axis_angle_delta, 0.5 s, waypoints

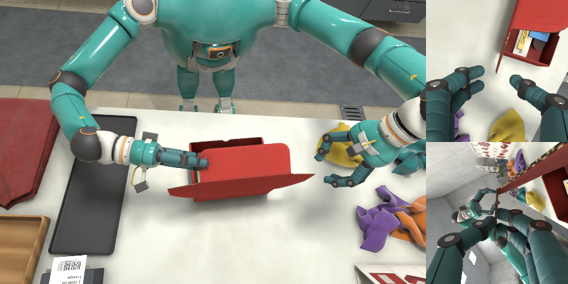R 619 -94 256, 21 97 -9, -38 0 -92, 0, tips 0 -9 145, 12 6 146, -12 3 146. L 651 186 257, 6 -32 -94, -96 -26 3, 34, tips 0 26 145, 12 -25 146, -12 -25 147. Base. Camera 801 -123 742, -42 11 -90, 11 99 7

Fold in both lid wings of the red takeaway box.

right position: 0.1 0.0 -3.6; rotation: 0.00 -1.00 0.00 43.5; gripper: 0.1; thumb: 0.0 1.9 -1.1; index: 0.0 -1.7 -0.9; middle: 0.0 -1.4 -0.7
left position: 0.0 0.0 0.0; thumb: 0.0 0.0 0.0; index: 0.0 0.0 0.0; middle: 0.0 0.0 0.0
base: 0.0 0.0 0.0
